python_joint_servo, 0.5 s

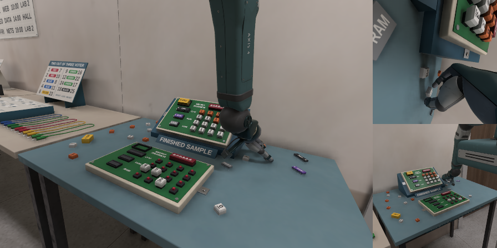R joints 15 88 78 -45 -63, 674 -194 16, 38 -66 -65, 87 49 0, 18, tips 15 24 124, 15 70 125, 7 44 74. Torso joints 842. Base. Camera 63 -249 272, 82 50 -29, 53 -85 5
arm.servo_j([0.270, 1.538, 1.370, -0.792, -1.091])
arm.gripper.move(0.018)
arm.move_thumb(0.015, 0.024, 0.124)
arm.move_index(0.015, 0.070, 0.125)
arm.move_middle(0.007, 0.044, 0.074)
torso.move(0.842)
base.move(0.000, 0.000, 0.000)

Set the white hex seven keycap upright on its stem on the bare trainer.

arm.servo_j([0.271, 1.530, 1.373, -0.772, -1.076])
arm.gripper.move(0.007)
arm.move_thumb(0.015, 0.030, 0.124)
arm.move_index(0.016, 0.059, 0.126)
arm.move_middle(0.006, 0.044, 0.073)
